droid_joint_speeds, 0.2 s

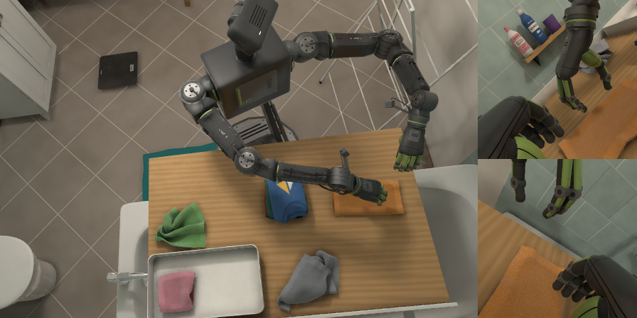R joints 85 -10 -77 46 82 -54 -8, 586 192 932, 4 7 -100, 49 87 9, 56, tips 15 11 124, 21 83 125, 4 82 125, -13 83 121, -28 85 109. L joints 60 71 -49 92 109 -51 -34, 542 334 979, 25 -23 -94, -69 64 -34, 40, tips 15 -20 124, 21 -74 126, 4 -74 125, -12 -75 122, -27 -77 109. Torso joints 360. Base. Camera 805 -252 2248, -38 6 -92, 41 90 -11

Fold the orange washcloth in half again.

[0.04, -0.10, -0.01, -0.25, 0.20, -0.01, -0.27, 0.41, 0.000, 0.000, 0.000, 0.000, 0.000, 0.000, 0.000, 0.000, 0.000, 0.000, 0.000, 0.000, 0.000, 0.000, 0.000, 0.02, -0.01, 0.00, -0.01, 0.00, -0.03, 0.00, 0.58, 0.000, 0.000, 0.000, 0.000, 0.000, 0.000, 0.000, 0.000, 0.000, 0.000, 0.000, 0.000, 0.000, 0.000, 0.000, -0.004, 0.000, 0.000, 0.00]
